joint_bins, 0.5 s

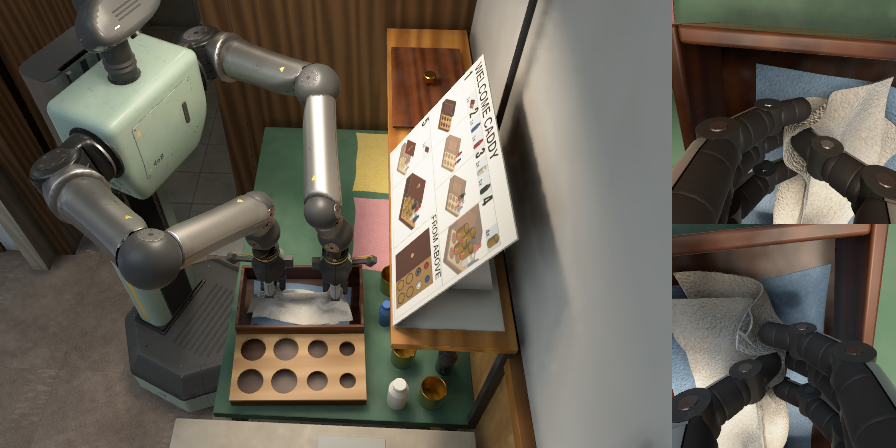R joints 106 24 -120 119 -60 4 66, 424 -84 858, -2 5 -100, -43 90 6, 0, tips 0 -11 143, 23 -6 142, 0 7 148, -23 -2 144. L joints 101 -3 -121 72 -66 21 -77, 563 -20 853, -3 4 -100, 45 -89 -5, 0, tips 0 14 143, 23 8 143, 0 -4 148, -23 7 143. Torso joints 703. Base. Camera 908 -696 2065, -28 55 -78, 89 45 0

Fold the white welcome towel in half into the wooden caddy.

140 131 138 134 120 144 132 0 128 128 128 128 128 128 128 128 128 128 128 128 140 134 135 138 120 133 129 0 128 128 128 128 128 128 128 128 128 128 128 128 128 128 128 128
